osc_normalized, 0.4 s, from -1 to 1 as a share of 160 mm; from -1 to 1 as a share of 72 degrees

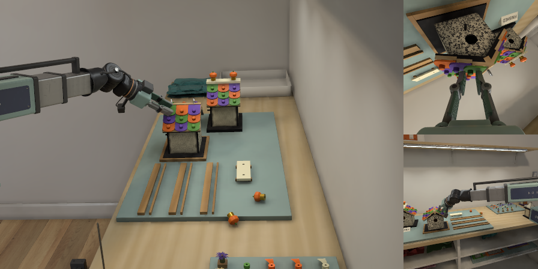R 672 -473 185, 40 -70 -59, 88 12 46, 21. Base. Camera -977 -720 730, 93 8 -36, 6 -100 -5

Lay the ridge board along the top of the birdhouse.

[-0.222, 0.025, 0.125, 0.119, -0.046, -0.085, -0.19, 0.000, 0.000, 0.000]
